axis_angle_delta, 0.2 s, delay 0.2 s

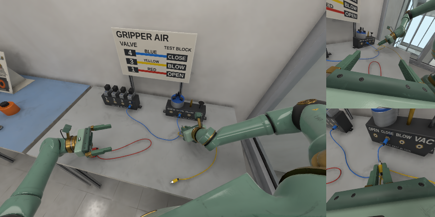R 434 -287 70, 75 4 -66, 5 -100 -1, 12. L 472 83 149, -9 -99 -7, -100 9 0, 110. Base. Camera 99 -30 654, 64 -25 -72, -37 -93 0

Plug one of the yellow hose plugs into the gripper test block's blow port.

right position: 1.8 -2.1 -0.4; rotation: -0.01 0.01 -1.00 18.1; gripper: 0.0
left position: 0.0 0.0 0.0
base: 0.0 0.0 0.0
